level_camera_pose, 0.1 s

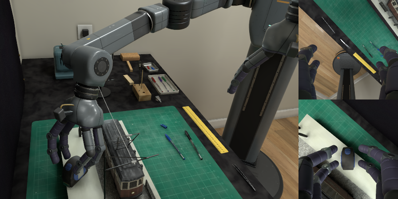R -160 510 491, -16 92 -36, -89 3 46, 51, tips 22 -35 176, 22 35 176, -22 35 176, -22 -36 176. L 322 285 531, 0 100 0, -90 0 44, 151, tips 22 88 176, 22 -88 176, -22 -88 176, -22 88 176. Camera 625, 5 52 85, 100 -9 0
R460628373484592464411503546051t500500500i500500500m500500500r500500500 L580571383500600500410500544151t500500500i500500500m500500500r500500500

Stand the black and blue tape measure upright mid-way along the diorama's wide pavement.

R459624372485591462411504546051t500499500i500501500
